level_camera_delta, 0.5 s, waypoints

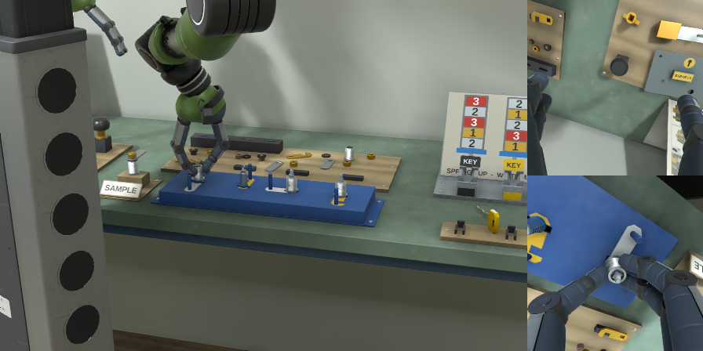R -127 501 1379, -8 100 -3, -94 -8 -32, 9, tips 0 -14 145, 12 12 147, -12 11 147. L -368 337 1613, 14 99 -2, -98 15 10, 126, tips 0 75 145, 12 -74 147, -12 -74 147. Base. Camera 552, -1 35 94, 100 1 0

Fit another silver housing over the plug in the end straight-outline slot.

R500506500500500500503t500498500i500502500m500502500 L500500500 B500500500
